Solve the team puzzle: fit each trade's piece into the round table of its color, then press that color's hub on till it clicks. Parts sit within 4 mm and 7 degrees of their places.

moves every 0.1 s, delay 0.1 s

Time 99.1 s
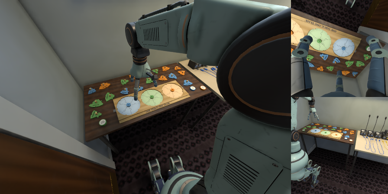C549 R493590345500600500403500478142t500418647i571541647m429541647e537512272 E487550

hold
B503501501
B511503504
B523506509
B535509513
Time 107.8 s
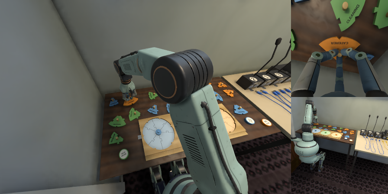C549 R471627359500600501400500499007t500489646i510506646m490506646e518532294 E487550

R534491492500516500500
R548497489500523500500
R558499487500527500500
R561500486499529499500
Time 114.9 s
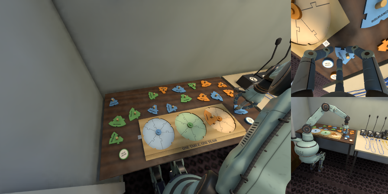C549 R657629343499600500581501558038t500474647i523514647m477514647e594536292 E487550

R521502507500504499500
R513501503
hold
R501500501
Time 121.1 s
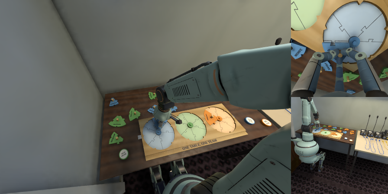C549 R521632315500600500406500465007t500491646i511506646m489506646e545507259 E487550

R500500501500500501500i479490486m521490486
R500501502499500502500
R500503502
R500504501
R500505500
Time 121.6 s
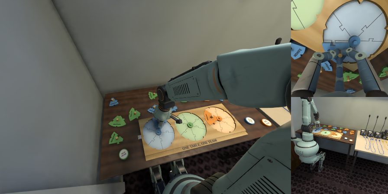C549 R521633315498600499406498465007t500491646i511506646m489507646e545508260 E487550

R500505500
R500505500
R500505500
hold
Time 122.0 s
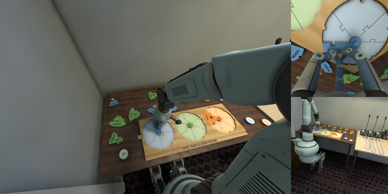C549 R521635315498600499406498465007t500491646i511506646m489507646e545508261 E487550

R501502500
hold
R500501500
hold
Rt500507497i489495494m511495494
Rt500501500i499500500m501500500
Rt500498500i502501500m498501500
R500501500t500496500i503502500m497502500
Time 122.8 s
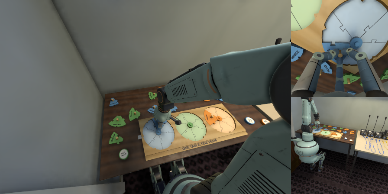C549 R521635315498600499406498465009t500490646i512507647m488507647e544508262 E487550

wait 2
Rt500498500m500499500
Rt500498500m500499500
Rt500498500
hold
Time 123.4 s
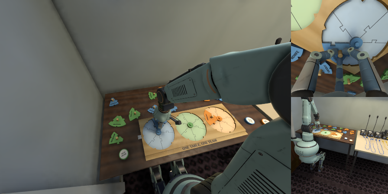C549 R521636315498600499406498465016t500485646i514509647m486508646e544508262 E487550

hold
R500496500t500489500i509505500m491506500
R500491500
R500485500
R499482500
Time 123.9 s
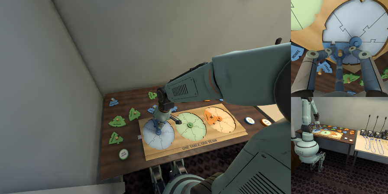C549 R521634315498600499406498465030t500476646i520512647m481512646e545508261 E487550

R494485503500501500500
R487490507500502500500m499500500
R475496514500504500500
R463500521500506500500
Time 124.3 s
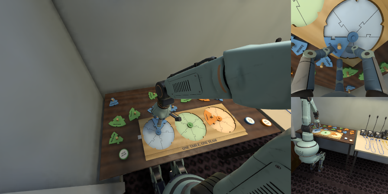C549 R518627317498600499406498467037t500474646i523514647m477514646e546507258 E487550

R456502524499507500500
R453502526500508500500
R454502526500508500500
R454502526500508500500
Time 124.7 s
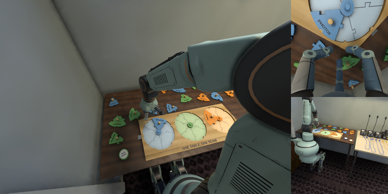C549 R501628326499600499403499477037t500473646i523514647m477514646e538512270 E487550

R453502527501508501500
R453502527501507501500
R453502526500507500500
R453502526500508500500
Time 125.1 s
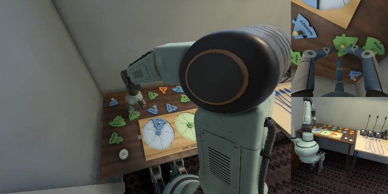C549 R478628339500600499401500489037t500473646i523514647m477514646e524523284 E487550

R452502527501508501500
R453502526501508501500
R454503526501507500500
R456503526501507500500
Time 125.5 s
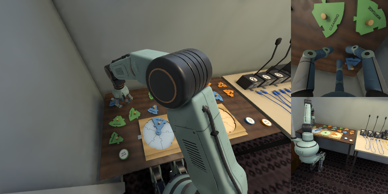C549 R457629351500600499400500501037t500473646i523514647m477514646e510537293 E487550

R459502523501507501500
R465501520501506501500
R476500514501504501500
R486500508
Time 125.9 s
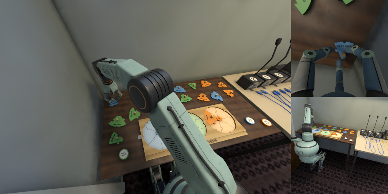C549 R442630359501600500401501510037t500473646i523514647m477514646e501550298 E487550

R494500504
R498500502500500500500
R500500500
hold
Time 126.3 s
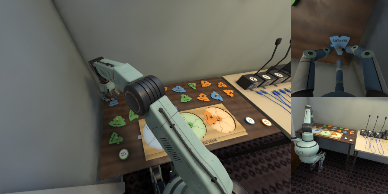C549 R438630362500600500401500512037t500473646i523514647m477514646e498555300 E487550

hold
hold
R500502501t500504500i496497500m504498500
R499505502
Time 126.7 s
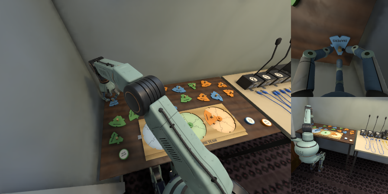C549 R438630362500600500401500512037t500474646i523514647m477514646e498555300 E487550

R498509502t500504500i495497500m504498500
R499512501t500504500i495497500m504498500
R500513501t500504500i495497500m504498500
R500512500t500504500i495497500m504497500
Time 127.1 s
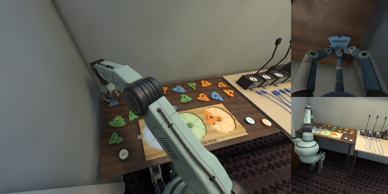C549 R438634362500600500401500512026t500479646i517510647m482511646e497557301 E487550

R499508500t500504500i495497500m504497500
R500504500t500504500i495497500m504497500
R500502500t500504500i495497499m504498500
R500501500t500504500i495497499m504498500
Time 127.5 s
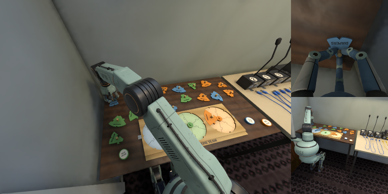C549 R438637362500600500401500512014t500484646i512507647m486508647e497558301 E487550

Rt500504501i495497500m505498500
Rt500499500i499500499m501499499
Rt500505497i492496495m509495495
Rt500512493i485491489m516491490
R500499500t500516491i481489486m520489486
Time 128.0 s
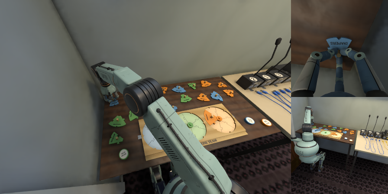C549 R438637362500600500401500512010t500486646i509505646m488507647e497558301 E487550

R500494500i481490487m519489487
R500487500t500514492
R500478500m518489488
R501472500500501500500i482490488
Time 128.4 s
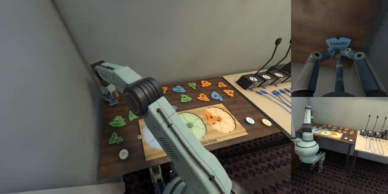C549 R438634362500600500401500512007t500487645i508504645m489506646e497557300 E487550

R503475498500504500500
R507483495500509500500
R515492489500516500500
R522497485500523500500
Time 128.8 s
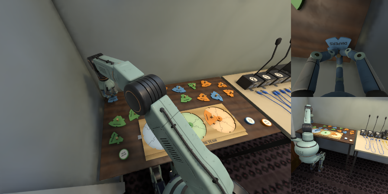C549 R439625361500600500402500518007t500488645i508504645m489506646e499553299 E487550

R525499483499527500500
R527500482499530500500
R527500481500530500500
R528499480500530500500
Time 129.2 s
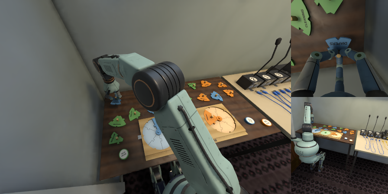C549 R450624354500600500416500554007t500488645i508504645m489506646e508539294 E487550

R527499481499530500500
R527500481499531499500
R528500481499531499500i482491488m517488488
R527499481500531500500
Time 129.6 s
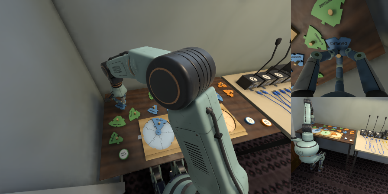C549 R462624346500600500449500586007t500488645i508504645m489506646e516528287 E487550

R527499481500530500500
R528500481499531500500
R527500481499530500500
R526500481499530499500
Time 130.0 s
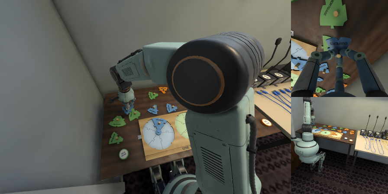C549 R474624337500600500493500600007t500487645i508504645m489506646e525520281 E487550

R527500481499530499500
R528500481500531500500
R527499481500530500500
R527499481500530500500
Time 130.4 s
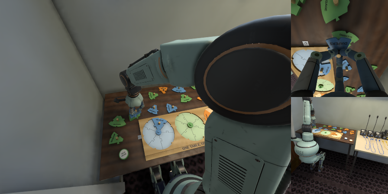C549 R486624329500600500537500593007t500487645i508504645m489506646e532514273 E487550

R527500481499531499500
R527500481499530499500
R527500481500530500500
R527500482500529500500
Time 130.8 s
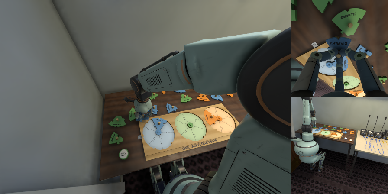C549 R499624320500600500578500562007t500487645i508504645m489506646e542509263 E487550

R524500484499526500500
R519500486499522500500
R514503490500516499500
R508507495500509499500
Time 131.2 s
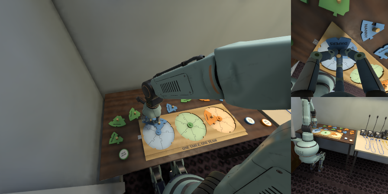C549 R508624313499600500594501533007t500487645i508504645m489506646e546507257 E487550

R503513498
R501516499
R500515500
R500510500500500500500
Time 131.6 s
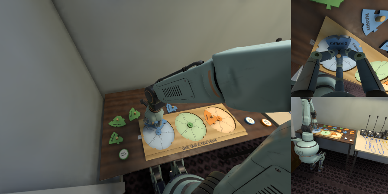C549 R510629312500600500597500525007t500487645i508504645m489506646e545507259 E487550

hold
R500501500
Rt500514492i483491489m517487488
hold
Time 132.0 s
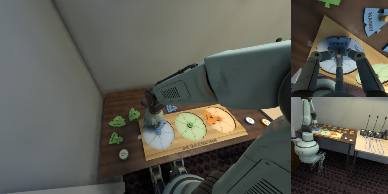C549 R510632312500600500597500525007t500487645i508504645m489506646e544508261 E487550

hold
R500501501499501500500
R499502501498502500500
R499503501498502500500
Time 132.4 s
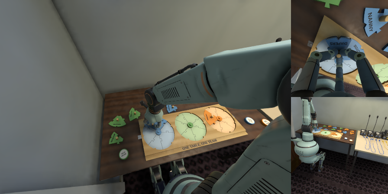C549 R510632312500600499597500524007t500487645i508504645m489506646e543508261 E487550

R500505500
R501505500
R500505500
R500505500
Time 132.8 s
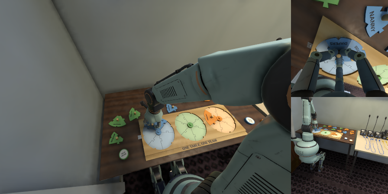C549 R510634312500600497597501523007t500487645i508504645m489506646e542509263 E487550

R500505500
hold
hold
R500501500t500511494i487493492m513490491
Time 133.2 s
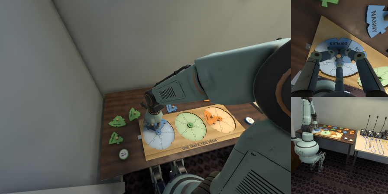C549 R510636312500600498597501523007t500487645i508504645m489506646e542509264 E487550

Rt500504499i495498498m505496498
Rt500499500i501501500m499500500
Rt500498500i502501500m499501500
R500501500
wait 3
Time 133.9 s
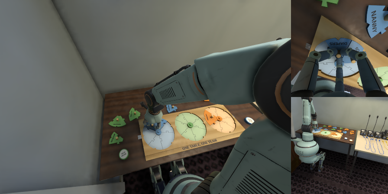C549 R510636312500600498597501523012t500485646i510505646m487507646e542509264 E487550

R500496500t500488500i512507501m489506500
R500491500t500485500m487508500
R500485500t500489500i511507500m490506500
R499482501t500497500i505504500
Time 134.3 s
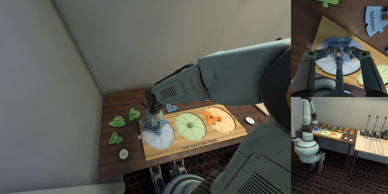C549 R510633312500600498597501523033t500473646i520511646m478513646e542509263 E487550

R495485504500498500500t500501501m500500501
R488490508500496500500i501501501
R478497517501492500500
R468502524501488500500
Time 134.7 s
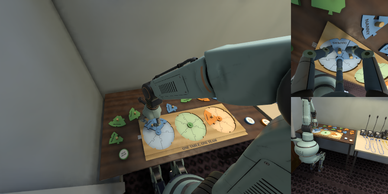C549 R505628316500600498596500529038t500473647i523514647m477514647e542509263 E487550

R462505529501486500500
R460505530501485500500
R463504528501486501500
R469504524501488501500
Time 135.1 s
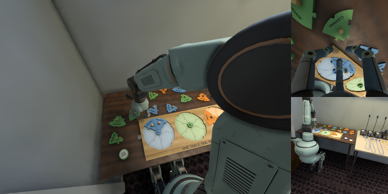C549 R490629327501600499589500546038t500473647i523514647m477513647e534513272 E487550

R479503517501492501500
R487501510501495501500
R494500504
hold
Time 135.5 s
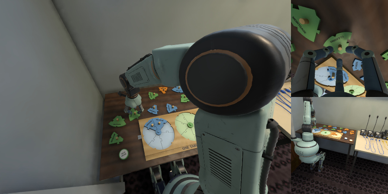C549 R482630334500600500583500556038t500473647i523514647m477513647e528518279 E487550

hold
hold
hold
R500502501t500505500i495497500m505497500
R500505501
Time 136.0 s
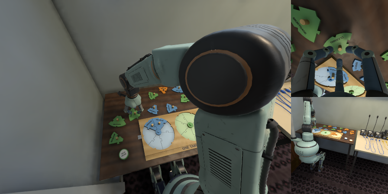C549 R482630334500600500583500556038t500473647i523514647m477513647e528518279 E487550

R500510501t500505500i495497500m505497500
R501512500t500505500i495497500m506497500
R501513500t500505500i495497500m505497500
R500511500t500505500i495497500m506497500
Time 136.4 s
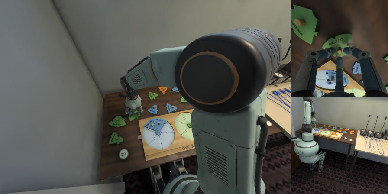C549 R482635334500600500583500556021t500481647i516510647m484509647e526520281 E487550

R500508500t500505500i495497500m506497500
R500505500t500505500i495497500m506497500
R500503500t500505500i495497499m506496499
Rt500505500m504497499
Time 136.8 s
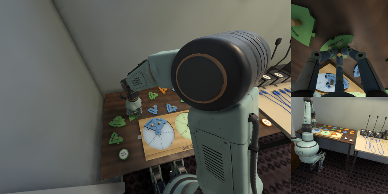C549 R482637334500600500583500556011t500486647i512507647m489507648e526521282 E487550

Rt500506497i492495495m508495495
Rt500511493i484491490m516491489
Rt500516490i479487485m522487484
Rm520488486
R500499500i480488486
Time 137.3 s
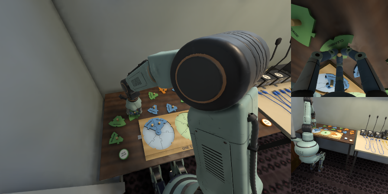C549 R482638334500600500583500556007t500487646i510506647m491505647e526521282 E487550

R500494500
R500487500
R500478500
R501472500
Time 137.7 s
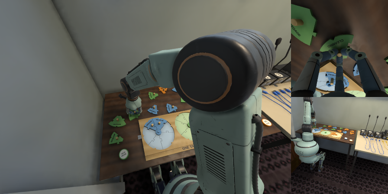C549 R482634334500600500583500556007t500487646i510506646m491505646e527519280 E487550

R505475499500496500500
R511484496500491500500
R523492492500484499500
R533497490500478499500
